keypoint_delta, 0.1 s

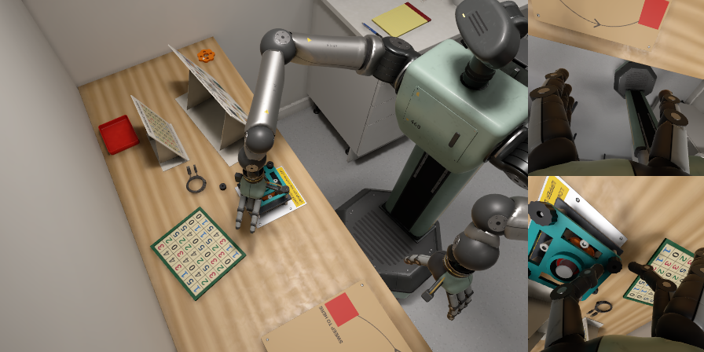R -67 1097 564, -1 100 -5, -29 -5 -96, 36, tips 0 -28 145, 23 103 128, 0 26 147, -23 103 128. L 369 944 257, 0 100 0, -61 0 80, 126, tips 0 76 145, 23 -74 147, 0 -74 147, -23 -74 147. Base. Camera 1222, -3 86 51, 100 4 0

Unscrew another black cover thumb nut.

R502502499519500488471500518t500500500i500500500m500501500r500500500 L500500500
